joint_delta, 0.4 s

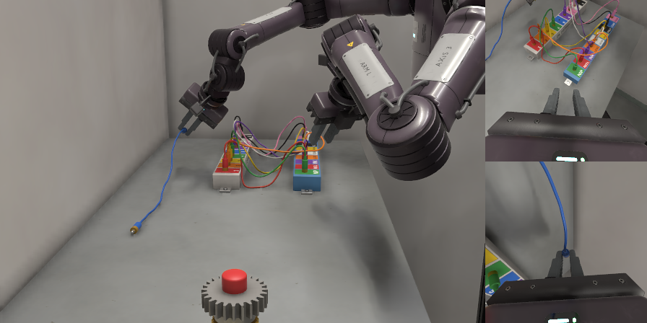R joints 85 31 -102 79 -69 -48 55, 661 -251 115, 58 -43 -69, 77 0 64, 13. L joints 37 40 -55 139 -74 -42 97, 324 -16 151, 30 -54 -79, -87 -49 0, 26. Torso joints 792. Base. Camera 379 1153 437, 9 -96 -28, -100 -9 -1

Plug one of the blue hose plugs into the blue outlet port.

R450640637658452487864487 B500500500
